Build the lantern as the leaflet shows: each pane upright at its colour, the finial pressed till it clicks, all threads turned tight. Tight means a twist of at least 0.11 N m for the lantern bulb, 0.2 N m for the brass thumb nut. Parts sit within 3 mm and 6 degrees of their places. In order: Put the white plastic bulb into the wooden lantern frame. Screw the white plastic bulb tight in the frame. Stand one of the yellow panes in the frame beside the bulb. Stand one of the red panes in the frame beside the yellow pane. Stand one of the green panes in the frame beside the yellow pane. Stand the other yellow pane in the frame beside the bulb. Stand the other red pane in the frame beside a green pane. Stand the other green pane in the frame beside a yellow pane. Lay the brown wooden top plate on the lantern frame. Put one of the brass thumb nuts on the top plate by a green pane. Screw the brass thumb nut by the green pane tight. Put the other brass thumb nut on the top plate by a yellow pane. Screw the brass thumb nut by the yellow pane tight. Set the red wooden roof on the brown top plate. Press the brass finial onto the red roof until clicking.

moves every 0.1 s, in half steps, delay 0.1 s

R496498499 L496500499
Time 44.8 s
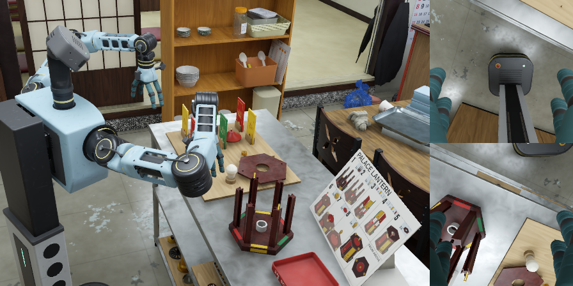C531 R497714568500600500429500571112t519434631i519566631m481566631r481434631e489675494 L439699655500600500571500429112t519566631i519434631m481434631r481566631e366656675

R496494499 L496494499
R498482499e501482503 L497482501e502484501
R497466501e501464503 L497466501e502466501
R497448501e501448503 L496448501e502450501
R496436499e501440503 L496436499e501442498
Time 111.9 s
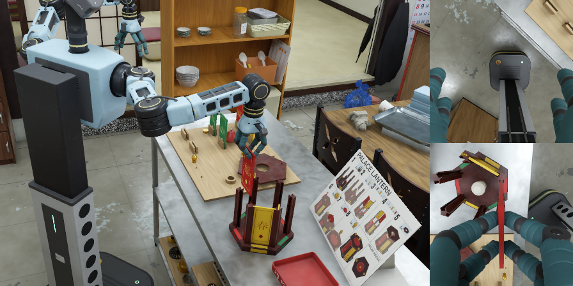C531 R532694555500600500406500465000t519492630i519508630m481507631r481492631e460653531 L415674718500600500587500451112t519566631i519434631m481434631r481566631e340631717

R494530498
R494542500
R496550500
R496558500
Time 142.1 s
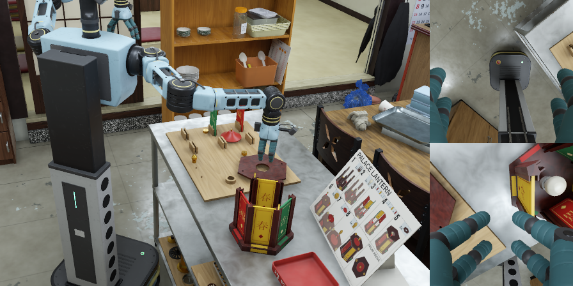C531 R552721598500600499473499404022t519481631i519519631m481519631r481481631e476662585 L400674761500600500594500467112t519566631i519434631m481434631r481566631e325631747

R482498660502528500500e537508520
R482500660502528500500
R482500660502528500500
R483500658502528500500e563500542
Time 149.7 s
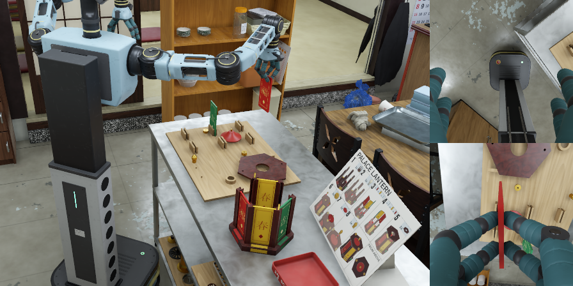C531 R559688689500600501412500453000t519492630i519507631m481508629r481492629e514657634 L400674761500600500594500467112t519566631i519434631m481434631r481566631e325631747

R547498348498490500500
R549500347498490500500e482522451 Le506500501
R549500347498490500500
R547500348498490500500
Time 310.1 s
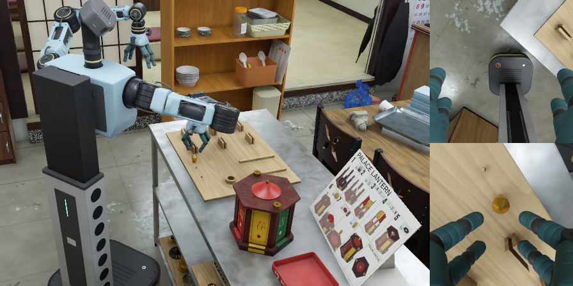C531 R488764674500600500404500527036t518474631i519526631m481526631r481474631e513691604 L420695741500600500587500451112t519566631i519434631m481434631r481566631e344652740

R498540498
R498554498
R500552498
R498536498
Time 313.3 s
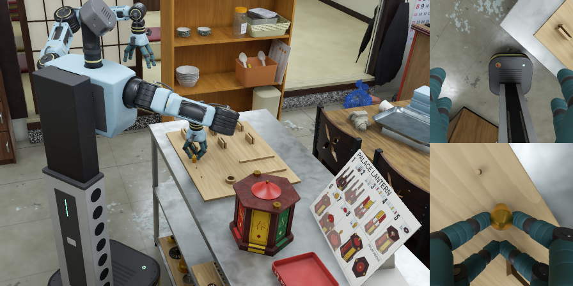C531 R488774674500600500404500527017t518484630i519517631m481503630r481493631e513695606 L420695741500600500587500451112t519566631i519434631m481434631r481566631e344652740

hold
R498480500
R498454500
R498418498
R500386496
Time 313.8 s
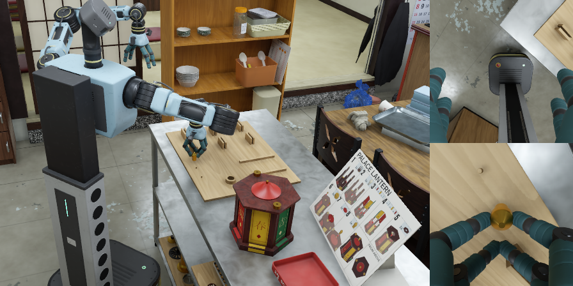C531 R488770674500600500404500527017t518484630i519517631m481503630r481493631e513694605 L420696741500600500587500451112t519566631i519434631m481434631r481566631e344652740

R502366492
R505356486
R511354474
R517356463
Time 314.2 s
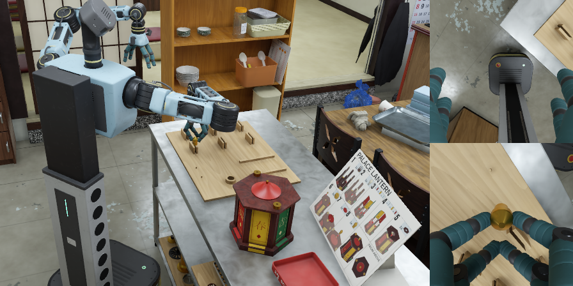C531 R489748673501600501404500527017t518484630i519517631m481503630r481493631e512687601 L420696741500600500587500451112t519566631i519434631m481434631r481566631e344652740

R526362449
R534370435498500502500
R543384420
R552398406
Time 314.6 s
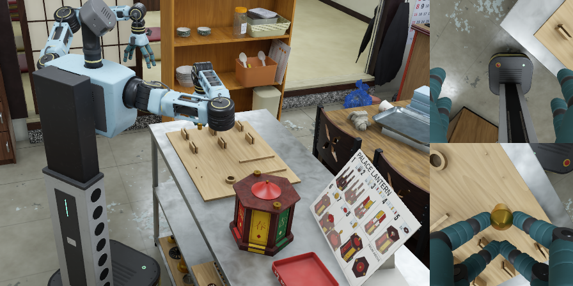C531 R494725664500600501404500527017t518484630i519517631m481503630r481493631e509680591 L420696741500600500587500451112t519566631i519434631m481434631r481566631e344652740

R560416392e432478403
R564430384e423488407
R569450377e411488409
R571466373e399470414
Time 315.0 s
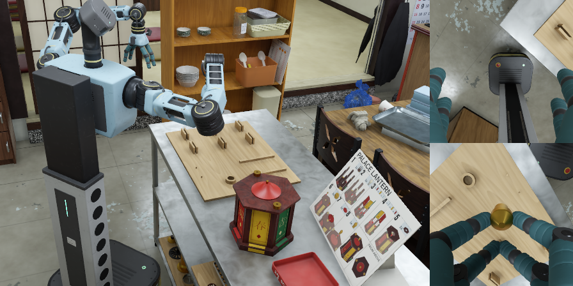C531 R504712647500600501404500527017t518484630i519517631m481503630r481493631e498675575 L420695741500600500587500451112t519566631i519434631m481434631r481566631e344652740

R573478369e397460428
R573484369e406470442
R573490367e422486457
R575494367e435494468
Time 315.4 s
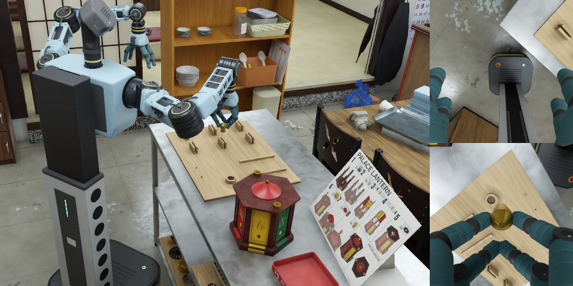C531 R516708626499600501404499527017t518484630i519517631m481503630r481493631e481671562 L420695741500600500587500451112t519566631i519434631m481434631r481566631e344652740

R575498367e449498476
R575500367e465500485
R573500367e478502491
R573498365e490502496
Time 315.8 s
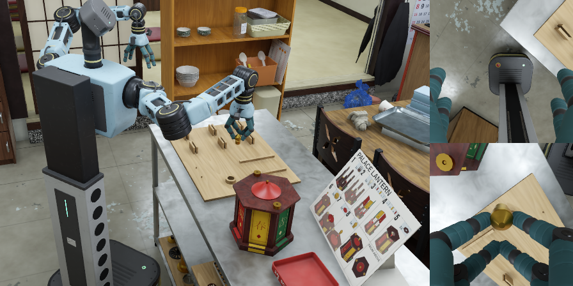C531 R529708604499600501404499527017t518484630i519517631m481503630r481493631e472671557 L420695741500600500587500451112t519566631i519434631m481434631r481566631e345652740

R573498365e500500500
R573498365e510498504
R573500369e524494511
R569502375e533494515
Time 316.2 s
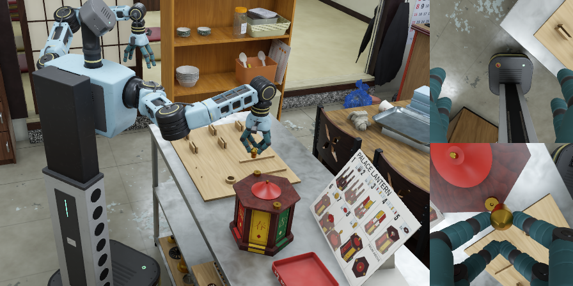C531 R542708582499600501404498527017t518484630i519517631m481503630r481493631e472671557 L420695741500600500587500451112t519566631i519434631m481434631r481566631e344652740

R554512400e528498513
R535520431e520504509
R518518461
hold
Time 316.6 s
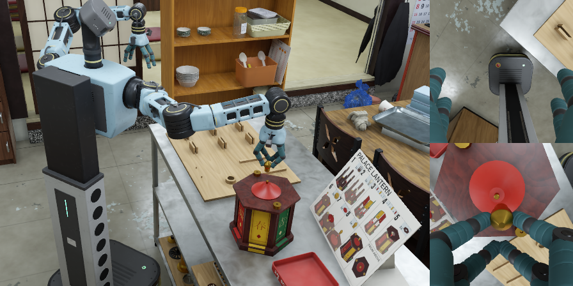C531 R551710567499600501404498527017t518484630i519517631m481503630r481493631e476671559 L420696741500600500587500451112t519566631i519434631m481434631r481566631e344653740

hold
hold
Rt500518492i500469483
hold
R498506500
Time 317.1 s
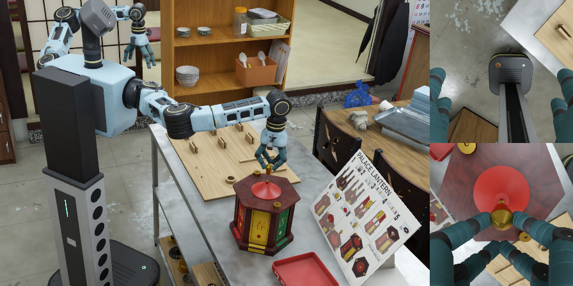C531 R551711566499600500404499527017t518484630i519517631m481503630r481493631e477671559 L420695741500600500587500451112t519566631i519434631m481434631r481566631e344653740

R496518500498500498500
R496528500
R496534500
R496532500
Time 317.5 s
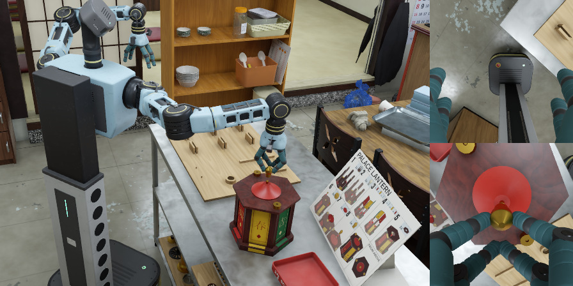C531 R551714566500600499404500527017t518484630i519517631m481503630r481493631e476672559 L420695741500600500587500451112t519566631i519434631m481434631r481566631e344653740

R496526500
R496522500
R496518498
R498514498
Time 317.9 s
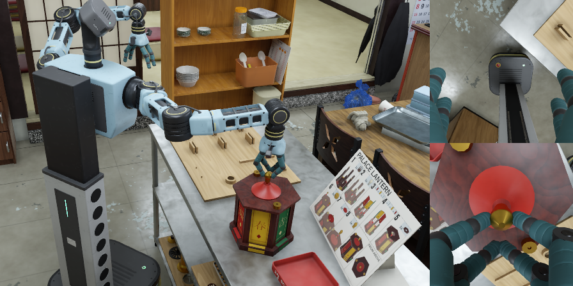C531 R551719566500600499404500527017t518484630i519517631m481503630r481493631e475673558 L420695741500600500587500451112t519566631i519434631m481434631r481566631e344653740

hold
hold
R496500500
hold
hold
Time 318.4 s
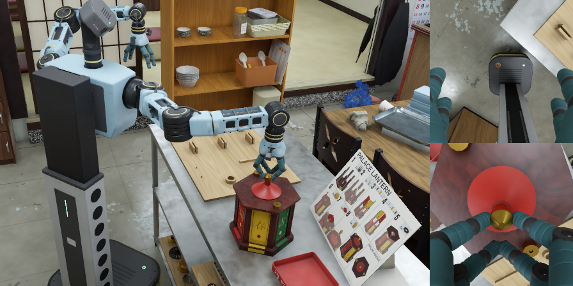C531 R551721566500600499404500527017t518484630i519517630m481503630r481493631e475673558 L420695741500600500587500451112t519566631i519434631m481434631r481566631e344653740

Rt500522489i500464477m500467474r500533475
R498502498t500533479i500452459m500457454r500544456
R498508498t501536476i500450454m500455449r500546450
R498512500i500450453m500456448
R498516500m500456448r500546449
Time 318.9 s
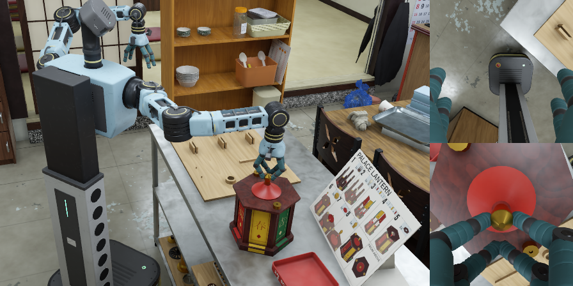C531 R551721566500600499404500527016t518485629i519516630m481502630r481493630e475673558 L420695741500600500587500451112t519566631i519434631m481434631r481566631e344653740

R498520498
R498524498502500500500
R498526498t499536475i500451454
R500500496500500500500
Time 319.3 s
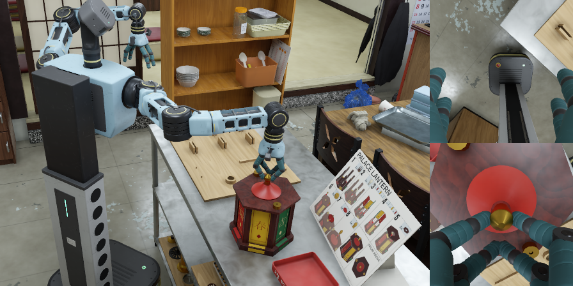C531 R551722566501600499404501527015t519484629i519516630m481502630r481494630e475673558 L420696741500600500587500451112t519566631i519434631m481434631r481566631e345653740

R500500496502500500500
hold
hold
hold
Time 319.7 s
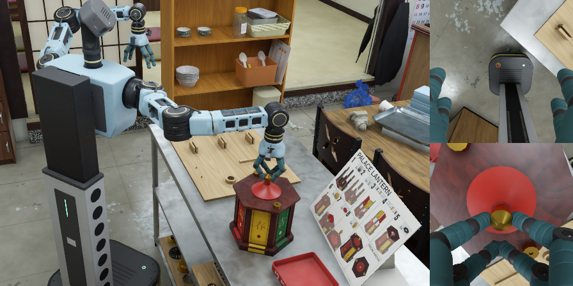C531 R551722566500600499404500527015t519484629i519516630m481502630r481494630e475673558 L420696741500600500587500451112t519566631i519434631m481434631r481566631e345653740

hold
R498500498502500500500
R496498498504500500500t500529484i500459470m500462464r500540465
Rt500511496i500483493m500484491r500516491
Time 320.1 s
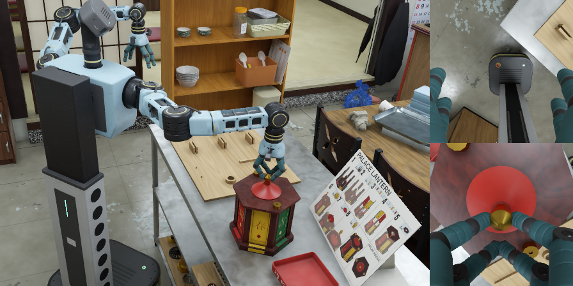C531 R551722566500600499404500527016t518484629i519516630m481502630r481493630e475673558 L420696741500600500587500451112t519566631i519434631m481434631r481566631e345653740

Rt500499500i500501500m500501500r500499500
Rt500497500i500503500m500503500r500497500
R496498500t500495500i500504500m500505500r500496500
Rt500486501i500513500m500522500r500482500
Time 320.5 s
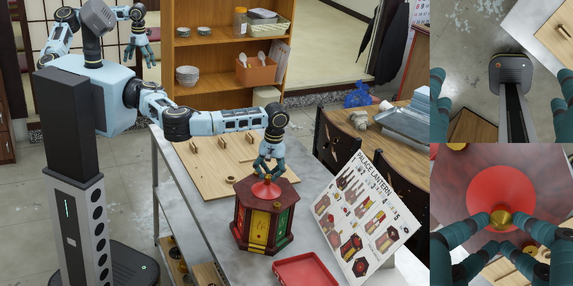C531 R551721566500600501404500527022t518481629i519519630m481505631r481490631e475673558 L420695741500600500587500451112t519566631i519434631m481434631r481566631e344653740

Rt500485501i500513500m500522500
Rt500492501i500507501m500518500r500485500
Rt500501501i500501501m500509500
hold
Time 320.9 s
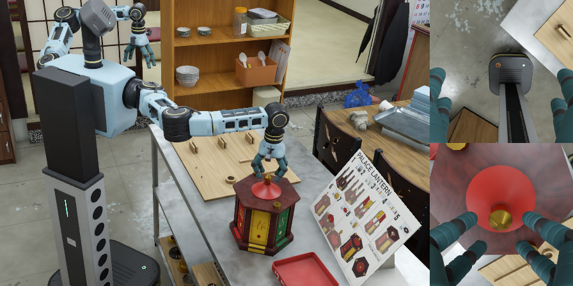C531 R551721566500600501404500527045t518468631i519529630m481525631r481474631e475673558 L420695741500600500587500451112t519566631i519434631m481434631r481566631e344653740

R498496498t500495500i500507500m500510500r500491500
R496482498t500491500i500510500m500511500r500489500
R496462498t500492500i500509500
R494430498
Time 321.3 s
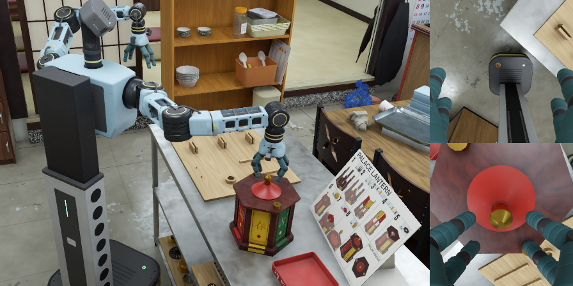C531 R551720566500600501404500527054t518464631i519535631m481534631r481466631e475673558 L420695741500600500587500451112t519566631i519434631m481434631r481566631e344653740

R492402492t500495500i500505500m500506500r500494500
R479394471t500494500i500506500m500506500r500494500e498474504
R464402445t500495500
R447430416
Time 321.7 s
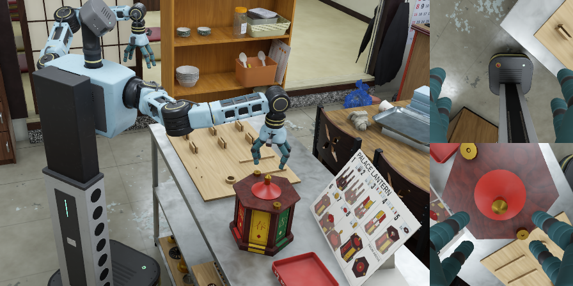C531 R549705563500600501404500527066t518458631i519541631m481541631r481459631e475669559 L420696741500600500587500451112t519566631i519434631m481434631r481566631e344653740

R436456395
R430476387
R432484391
R443490412
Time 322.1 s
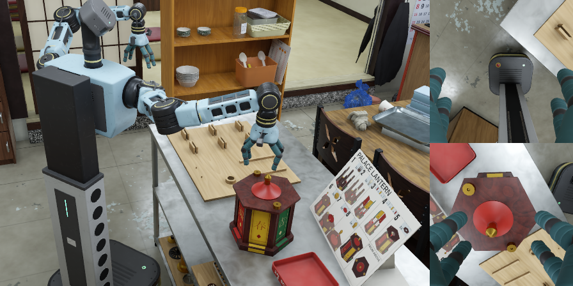C531 R540698547500600501404500527070t518457631i519543631m481542631r481457631e468666557 L420695741500600500587500451112t519566631i519434631m481434631r481566631e344652740

R456494434e476504493
R473496461
hold
hold
